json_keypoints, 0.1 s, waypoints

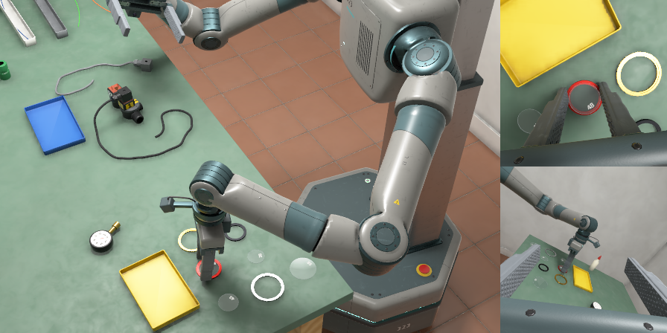R 608 -107 1126, -4 100 -7, 91 6 42, 128. L 644 360 840, 12 -2 -99, -15 -99 0, 47. Camera 839 1276 2124, -22 -65 -72, -94 33 -1
{"right": {"points": [612.3, -226.4, 1134.8, 541.0, -111.4, 1095.2, 675.0, -102.1, 1157.2]}, "left": {"points": [630.3, 362.8, 959.1, 639.2, 326.9, 840.1, 649.2, 393.3, 839.8]}}

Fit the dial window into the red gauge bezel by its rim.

{"right": {"points": [612.3, -226.6, 1134.6, 541.0, -111.6, 1095.1, 675.0, -102.4, 1157.2]}, "left": {"points": [630.0, 362.4, 958.6, 640.2, 328.2, 839.7, 650.2, 391.6, 839.6]}}
